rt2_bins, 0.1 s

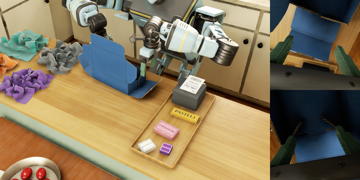R 476 -88 75, 1 13 -99, 100 1 1, 80. L 466 169 133, 8 -5 -100, -99 -10 -8, 84. Base. Camera 1413 816 987, -60 -46 -65, -60 80 -1

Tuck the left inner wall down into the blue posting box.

0 128 128 128 128 128 128 69 129 147 127 127 128 127 60 128 128 128
